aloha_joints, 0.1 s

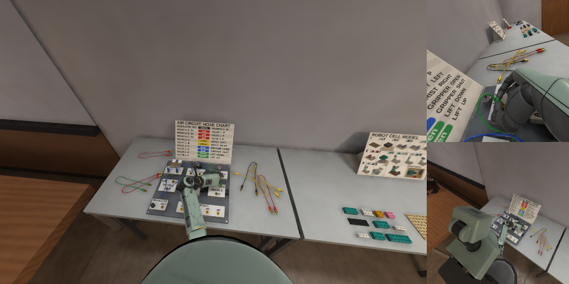R joints -22 11 80 -56 -74 149, 680 30 61, 80 -5 -60, -13 -99 -9, 0, tips 21 43 128, 25 68 132, 8 54 76, -14 52 67. Torso joints 755. Base. Head 3 44. Camera 112 4 889, 72 4 -70, 5 -100 0
[-0.376, 0.185, 1.398, -0.978, -1.287, 2.598, 0.00, 0.021, 0.043, 0.128, 0.025, 0.068, 0.132, 0.008, 0.054, 0.076, -0.014, 0.052, 0.067, 0.755, 0.000, 0.000, 0.000, 0.053, 0.769]

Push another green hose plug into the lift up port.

[-0.376, 0.183, 1.398, -0.979, -1.286, 2.601, 0.00, 0.023, 0.055, 0.122, 0.026, 0.055, 0.124, 0.008, 0.054, 0.075, -0.014, 0.052, 0.067, 0.755, 0.000, 0.000, 0.000, 0.053, 0.770]
